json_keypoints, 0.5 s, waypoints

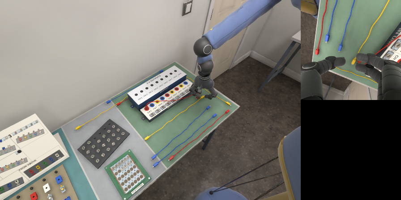R 337 -596 92, -14 -8 -99, 93 -35 -10, 25, tips 0 -25 159, 15 22 160, -15 23 160. Base. Camera 494 119 921, 15 -60 -79, -98 -20 -4
{"arm": {"points": [354.0, -586.6, 210.4, 316.2, -587.9, 94.3, 358.3, -603.8, 89.6], "thumb": [0.0, -25.2, 158.6], "index": [15.2, 22.3, 160.1], "middle": [-15.2, 22.8, 160.2]}, "base": [0.0, 0.0, 0.000]}

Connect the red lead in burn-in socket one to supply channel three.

{"arm": {"points": [360.3, -608.6, 220.2, 328.3, -627.5, 103.9, 365.9, -603.4, 98.3], "thumb": [0.0, -24.2, 158.7], "index": [15.2, 21.9, 160.2], "middle": [-15.2, 23.3, 160.2]}}
